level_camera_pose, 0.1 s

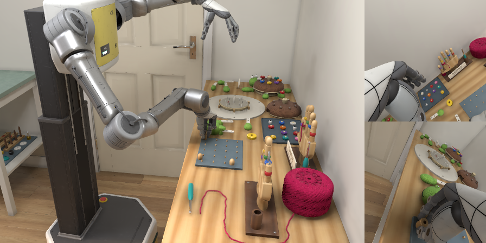R 97 699 1332, 0 100 -1, 48 0 88, 11, tips 16 37 133, 26 64 135, 7 64 135, -11 44 69. L 141 292 1377, 0 100 0, -98 0 22, 104, tips 9 10 133, 25 -112 135, 6 -113 135, -11 -113 131. Base. Camera 731, 0 43 90, 100 0 0
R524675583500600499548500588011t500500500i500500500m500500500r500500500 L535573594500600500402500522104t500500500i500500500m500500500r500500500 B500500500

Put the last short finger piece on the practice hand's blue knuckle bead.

R524669583500600499548500588000t500507498i499495498m500495498r500500497
